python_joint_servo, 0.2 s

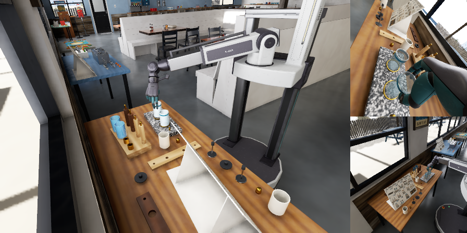R joints 48 77 180 38 -78 -96, 555 -399 122, 0 -1 -100, 77 64 0, 48, tips 15 15 122, 24 79 123, 6 77 122, -8 28 64, -17 31 56. Torso joints 707. Base. Camera 1213 423 683, -60 -60 -53, -69 72 -4
arm.servo_j([0.840, 1.351, 0.180, 0.658, -1.370, -1.681])
arm.gripper.move(0.048)
arm.move_thumb(0.015, 0.015, 0.122)
arm.move_index(0.024, 0.079, 0.123)
arm.move_middle(0.006, 0.077, 0.122)
arm.move_ring(-0.008, 0.028, 0.064)
arm.move_little(-0.017, 0.031, 0.056)
torso.move(0.707)
base.move(0.000, 0.000, 0.000)

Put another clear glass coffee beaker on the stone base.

arm.servo_j([0.838, 1.344, 0.181, 0.655, -1.369, -1.678])
arm.gripper.move(0.033)
arm.move_thumb(0.017, 0.032, 0.118)
arm.move_index(0.023, 0.066, 0.122)
arm.move_middle(0.006, 0.073, 0.121)
arm.move_little(-0.016, 0.031, 0.057)
